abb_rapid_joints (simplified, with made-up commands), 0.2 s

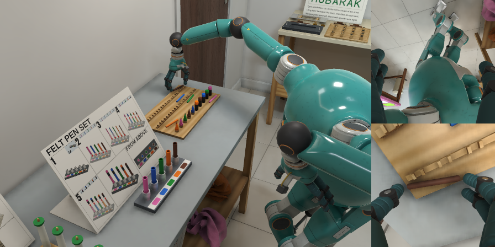R joints 123 96 -123 62 -59 70 129, 488 -628 30, 1 1 -100, 83 56 1, 82, tips 0 -50 146, 12 49 147, -12 49 147. L joints 124 120 -75 131 -39 104 -8, 248 320 210, -34 -24 -91, 60 -80 -1, 126, tips 0 75 145, 12 -74 147, -12 -74 147. Torso joints 373. Base. Camera 628 976 888, -9 -82 -56, -99 11 0
T_ROB_R: MoveAbsJ [122.8,95.5,-123.5,62.4,-58.9,70.4,128.5], v10, fine, tool0;
T_ROB_R: g_MoveTo 82.3;
T_ROB_R: Set_thumb [0.0,-50.4,145.5];
T_ROB_R: Set_index [11.5,48.9,146.6];
T_ROB_R: Set_middle [-11.5,49.1,146.7];
T_ROB_L: MoveAbsJ [124.2,120.3,-74.5,130.6,-39.1,104.0,-7.9], v10, fine, tool0;
T_ROB_L: g_MoveTo 126.1;
T_ROB_L: Set_thumb [0.0,75.1,145.4];
T_ROB_L: Set_index [11.5,-74.1,146.5];
T_ROB_L: Set_middle [-11.5,-74.1,146.5];
Set_torso [373.0];
Set_base [0.0,0.0,0.0];

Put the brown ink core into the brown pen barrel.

T_ROB_R: MoveAbsJ [122.0,95.3,-123.4,62.3,-58.5,69.7,128.3], v20, fine, tool0;
T_ROB_R: g_MoveTo 82.7;
T_ROB_R: Set_index [11.5,49.3,146.6];
T_ROB_R: Set_middle [-11.5,49.4,146.7];
T_ROB_L: MoveAbsJ [124.2,120.2,-74.5,130.6,-39.1,104.0,-7.8], v10, fine, tool0;
Set_base [-0.2,0.0,0.0];
